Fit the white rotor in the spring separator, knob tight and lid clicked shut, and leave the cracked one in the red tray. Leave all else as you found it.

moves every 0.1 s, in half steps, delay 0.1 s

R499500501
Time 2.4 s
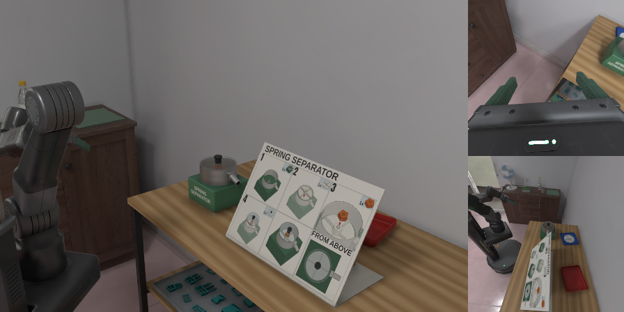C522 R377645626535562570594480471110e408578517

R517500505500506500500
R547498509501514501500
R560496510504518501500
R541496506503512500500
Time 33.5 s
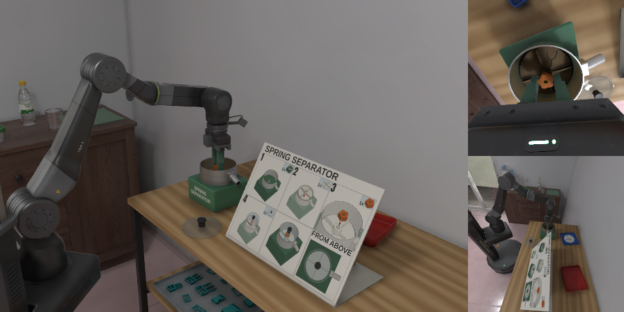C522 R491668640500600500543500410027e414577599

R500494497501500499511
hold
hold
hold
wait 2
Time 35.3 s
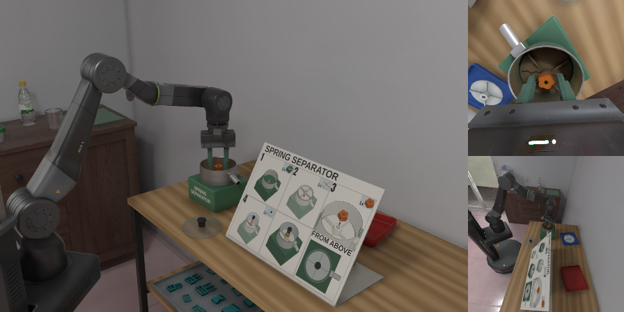C522 R491668640499600500400499509038e414578599

R497498500500612500500
R499498499500612500500
R497498497500612500500
R497498497500612500500
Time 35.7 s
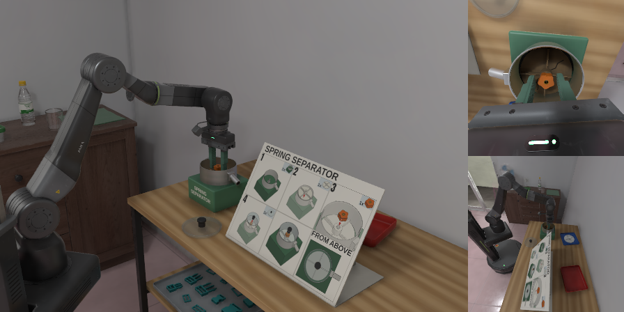C522 R491668640499600500440500580038e414578599

R497498500501612499500
R499498499501612499500
R499498499501612501500
R497498497501612501500
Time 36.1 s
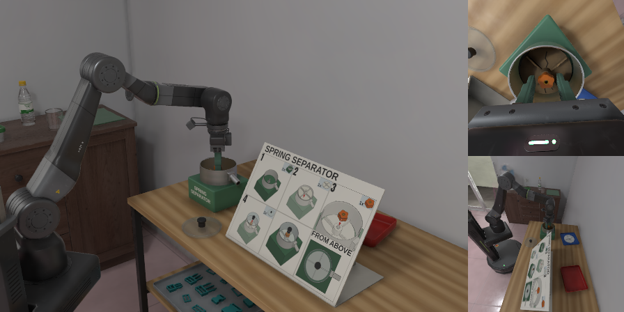C522 R491668640500600501519499598038e414577599

R499498499500612500500
R497498500500610500500
R497498500501610501500
R497498497500612500500
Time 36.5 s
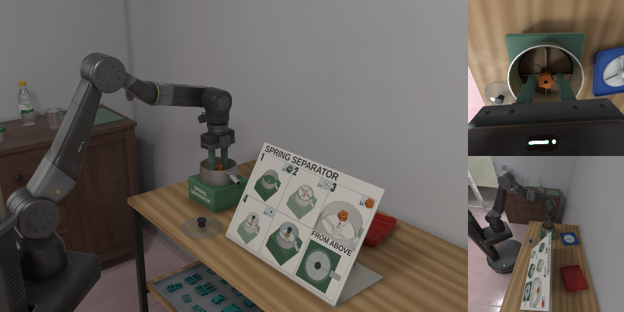C522 R491668640500600501585500553038e414577599

R497498497500612500500
R497498500501612499500
R499498499501612499500
R499498499500612500500
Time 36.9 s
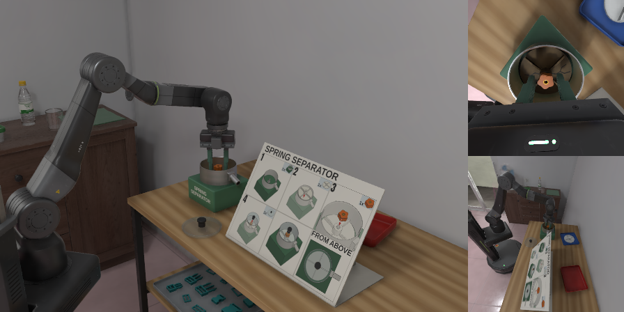C522 R491668640501600500596500473038e414577599

R499498499500588500500
R499498499500542500500
hold
hold
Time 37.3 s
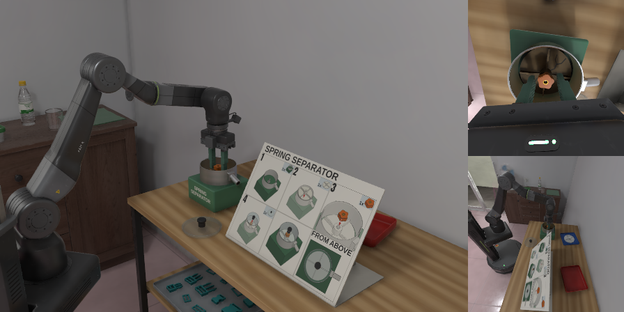C522 R491668640500600500578500438038e414577599

R497498500500500500461
hold
hold
R497498497
hold
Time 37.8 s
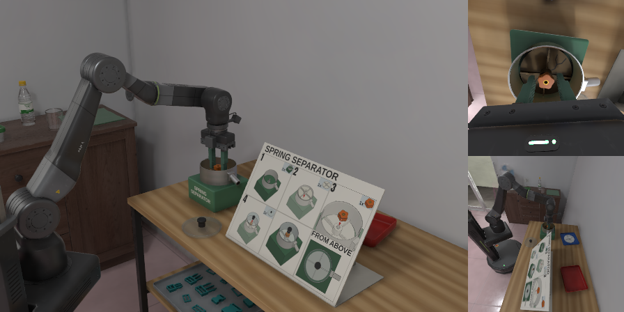C522 R491668640500600500578500437028e414577599

hold
R497498497500476500500
R497498497500432500500
R497498497500398500500
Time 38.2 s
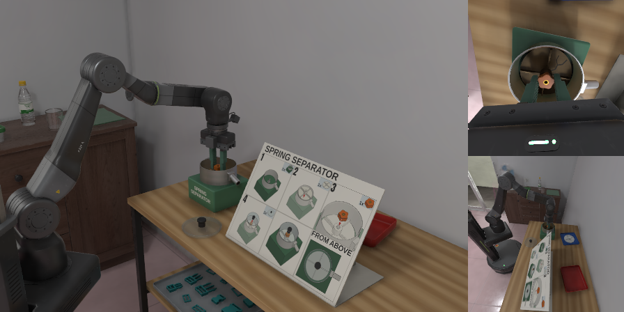C522 R491668640500600500590500457028e414577599

R497498497500388500500
R497498497500388500500
R497498497500388500500
R499498499500386500500
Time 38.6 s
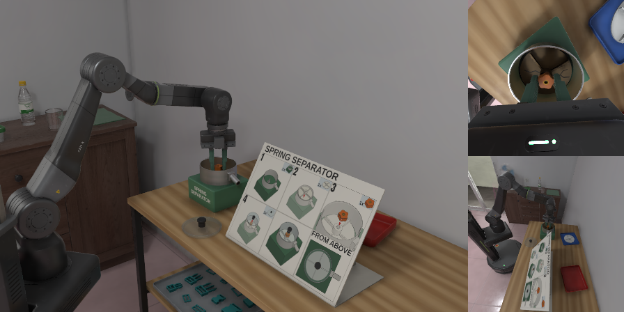C522 R491668640500600500593500537028e414577599

R500498497500386500500
R500498497501388499500
R499498499501388499500
R499498499500388500500
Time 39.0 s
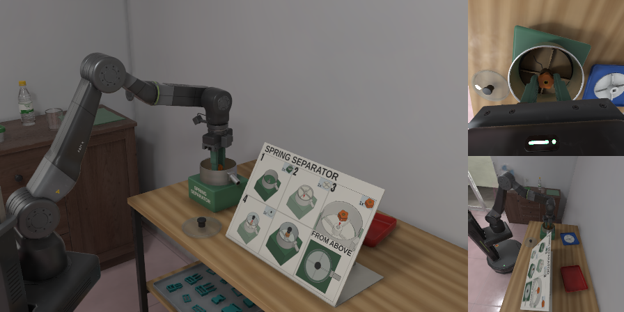C522 R491668640500600500535500594028e414577599

R499498499500388497500
R499498499501388499500
R499498499500388500500
R499498499499388499500
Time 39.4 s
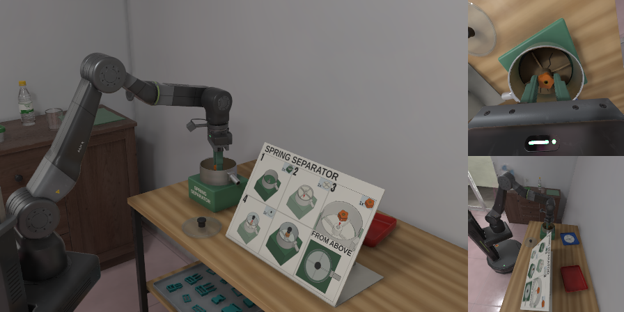C522 R491668640499600500454499589028e414578599

R499498499501388499500
R499498499500388500500
R499498499499388499500
R499498499500388497500
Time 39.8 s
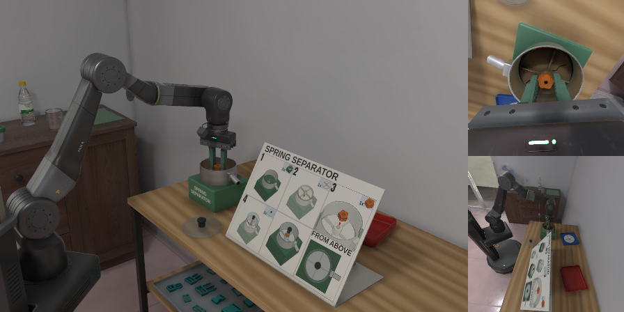C522 R491667640499600500403499526028e414578599

R499498499500388497500
R499498499500388497500
R499496499500388497500
R499496499500388497500
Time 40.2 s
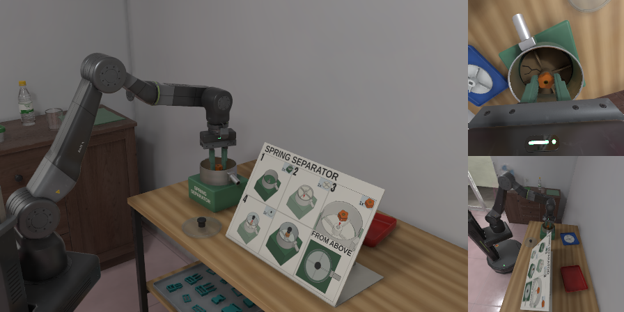C522 R491667640499600500416499446028e414578599

R499496499500388497500
R499496499501388499500
R499494499501388499500
R497494497501388499500
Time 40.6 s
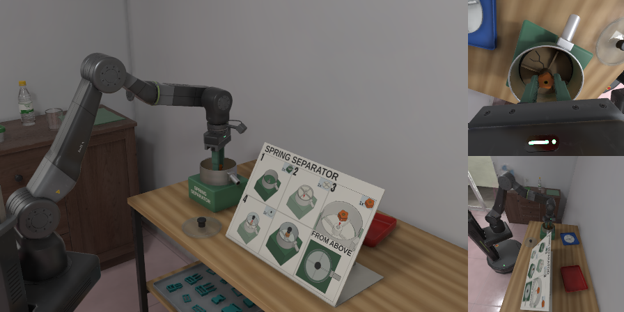C522 R491667640500600500483500401028e414578599

R497494497501388499500
R497494497501412499500
R497494497501458499500
hold
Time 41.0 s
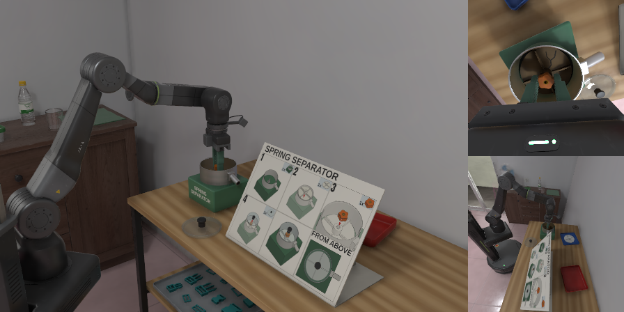C522 R491667640500600500542500409028e414577599

R497494497500500500500
R497494497500500500500
hold
R497494497500500500511
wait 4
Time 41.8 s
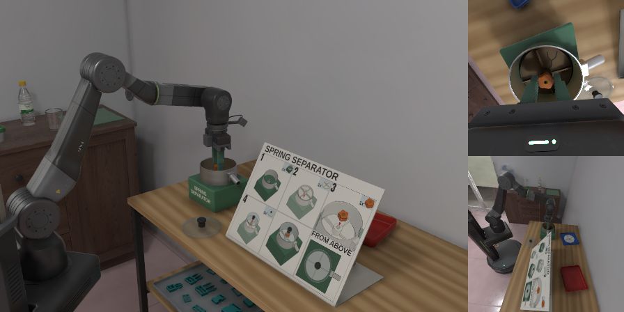C522 R491667640500600500543500410031e413577599

R499496499
R500500500500524500500
R499500499500568500500
R497500497500598500500
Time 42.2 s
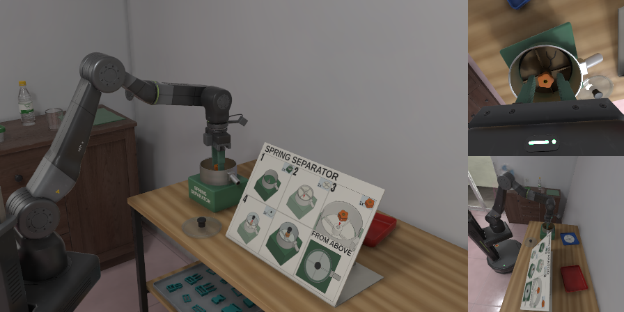C522 R491667640500600500530500405039e414577599

R496500499500606500500
R497500500500608500500
R499500499500608500500
R499500499500608500500
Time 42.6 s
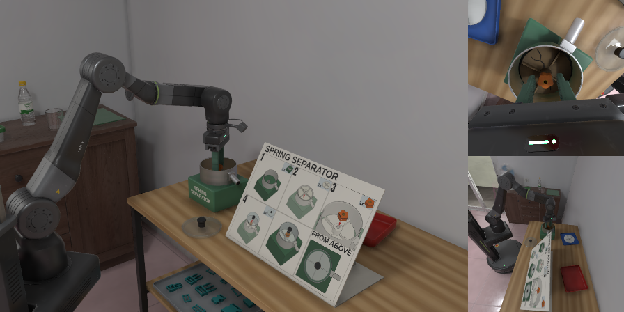C522 R491667640500600500453500411039e414577599

R499498499501608499500
R497498500501608499500
R497498497501608501500
R497498497501608501500
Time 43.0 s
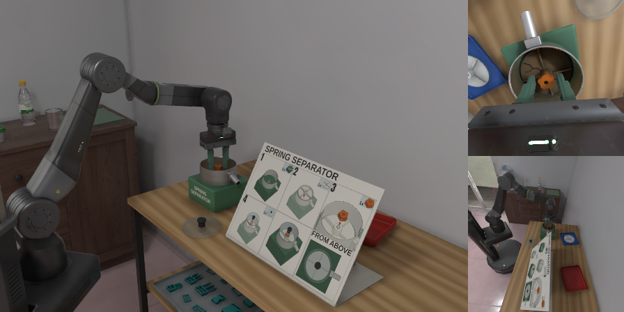C522 R491667640500600500404500472039e414577599

R499498499500608500500
R497498500500608500500
R497498500500608500500
R499498499501608501500
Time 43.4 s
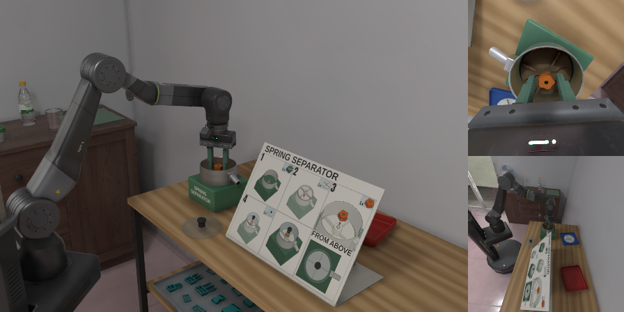C522 R491667640500600500413500550039e414577599

R499498499501608501500
R499498499500608500500
R497498500500608500500
R497498500500608500500
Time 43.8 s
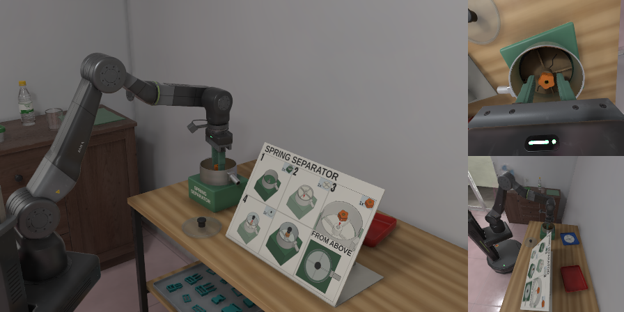C522 R491667640500600500476500597039e414577599

R497498497500608500500
R497498497501608499500
R499498499501608499500
R499498499501608501500
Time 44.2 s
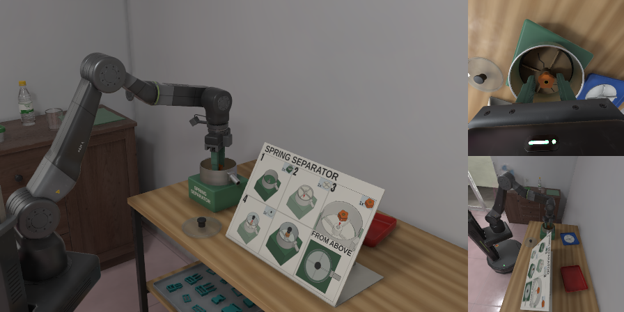C522 R491667640500600500553499585039e414577599

R499498499501608501500
R499498499500608500500
R496498499500608500500
R496498499500608500500
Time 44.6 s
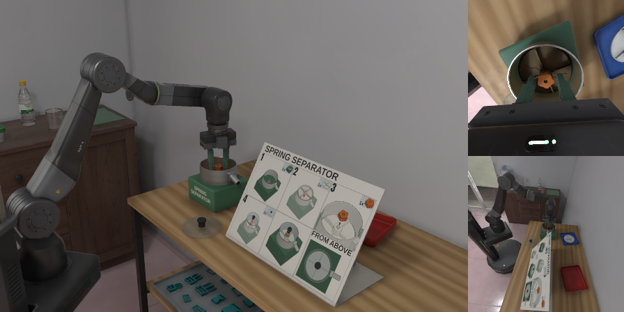C522 R491667640500600500598500520039e414577599

R499498499500608500500
R499498499500584500500
R499498499501542499500
hold
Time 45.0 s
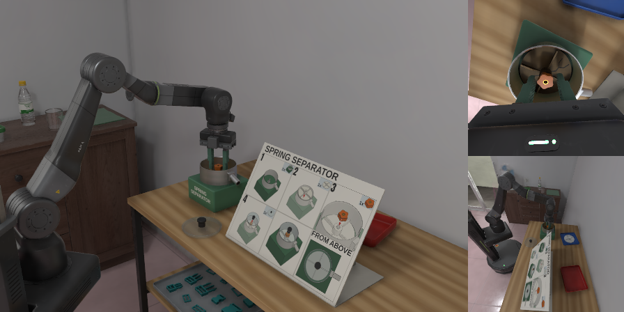C522 R491667640500600500589500455039e414577599

hold
R499498499500500500461
hold
hold
hold
